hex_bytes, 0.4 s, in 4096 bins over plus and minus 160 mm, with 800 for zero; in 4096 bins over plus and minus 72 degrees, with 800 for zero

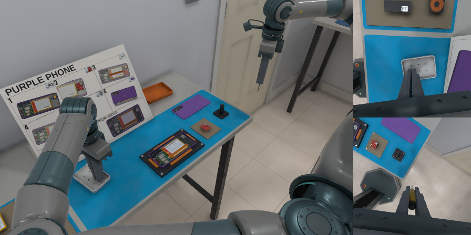R 319 546 849, 0 100 0, 40 0 92, 14. L -238 675 497, 0 100 0, -81 0 58, 3. Base. Camera 1545, 0 66 75, 100 0 0

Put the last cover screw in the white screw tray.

800800800800800800FFB7EC808811800800800F73800800800
